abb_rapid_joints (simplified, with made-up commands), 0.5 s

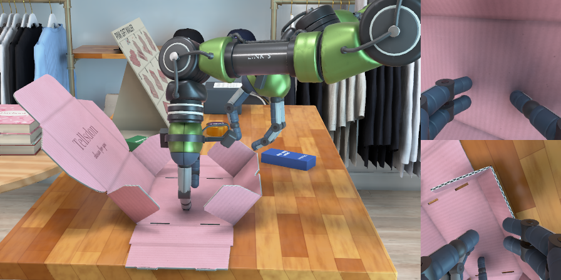R joints -56 -17 109 -53 -76 -96, 352 -24 108, 27 -1 -96, -91 34 -26, 26, tips 0 -22 145, 12 21 146, -12 21 146. L joints -21 5 80 -18 -91 -68, 460 61 30, 1 -36 -93, -1 93 -36, 42, tips 0 30 145, 12 -29 147, -12 -29 147. Torso joints 755. Base. Camera 370 1125 422, 4 -96 -27, -100 -5 0
T_ROB_R: MoveAbsJ [-56.2,-17.2,108.6,-53.3,-76.2,-95.9], v10, fine, tool0;
T_ROB_R: g_MoveTo 25.7;
T_ROB_R: Set_thumb [0.0,-21.8,145.1];
T_ROB_R: Set_index [11.5,21.4,146.3];
T_ROB_R: Set_middle [-11.5,20.7,146.4];
T_ROB_L: MoveAbsJ [-20.7,4.8,79.8,-17.5,-91.2,-68.0], v10, fine, tool0;
T_ROB_L: g_MoveTo 41.9;
T_ROB_L: Set_thumb [0.0,29.9,145.4];
T_ROB_L: Set_index [11.5,-29.0,147.1];
T_ROB_L: Set_middle [-11.5,-29.1,146.7];
Set_torso [755.3];
Set_base [0.0,0.0,0.0];

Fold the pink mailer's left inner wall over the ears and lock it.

T_ROB_R: MoveAbsJ [-66.6,-21.0,107.7,-63.1,-68.1,-97.6], v100, fine, tool0;
T_ROB_R: g_MoveTo 26.2;
T_ROB_R: Set_thumb [0.0,-22.1,145.2];
T_ROB_R: Set_index [11.5,21.6,146.3];
T_ROB_R: Set_middle [-11.5,21.5,146.3];
T_ROB_L: MoveAbsJ [-20.1,4.7,78.2,-16.7,-89.1,-68.3], v20, fine, tool0;
T_ROB_L: g_MoveTo 64.6;
T_ROB_L: Set_thumb [0.0,53.5,147.2];
T_ROB_L: Set_index [11.5,-28.7,147.2];
T_ROB_L: Set_middle [-11.5,-29.5,147.0];
Set_torso [754.3];
